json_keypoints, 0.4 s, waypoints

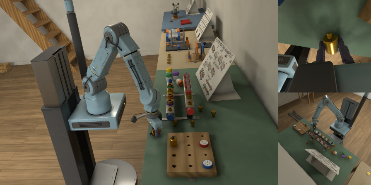R 406 -256 836, 0 1 -100, 44 -90 -1, 30. Base. Camera 538 -1336 1591, -15 89 -44, 99 11 -11
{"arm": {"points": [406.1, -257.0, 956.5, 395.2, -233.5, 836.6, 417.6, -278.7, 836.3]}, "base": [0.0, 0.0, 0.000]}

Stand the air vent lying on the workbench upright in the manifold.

{"arm": {"points": [403.7, -262.4, 984.8, 407.2, -244.2, 865.8, 413.4, -263.2, 864.8]}}
